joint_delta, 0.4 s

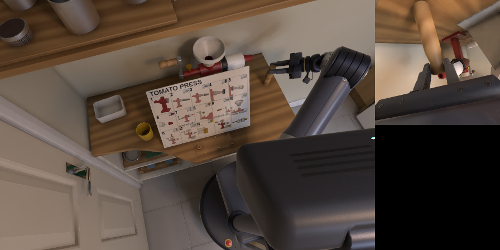R joints 47 57 71 60 87 -131, 527 -214 124, 45 78 -43, -87 50 0, 29. Torso joints 570. Base. Camera -21 281 974, 41 -4 -91, -25 -97 -7

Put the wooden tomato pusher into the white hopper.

R501484501501508510472 B500500500
